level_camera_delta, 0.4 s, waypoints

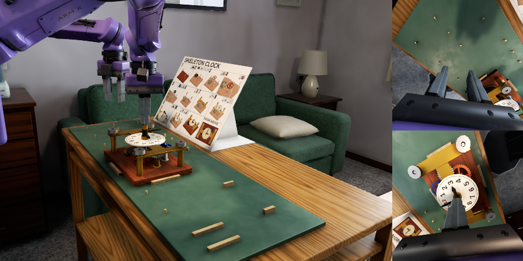R -132 241 866, 0 100 0, -96 0 -30, 0. L -265 232 1089, 0 100 0, 93 0 -38, 40. Base. Camera 1179, 1 30 95, 100 -3 0

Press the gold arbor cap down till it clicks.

R500498500500500500500 L500500500 B500500500
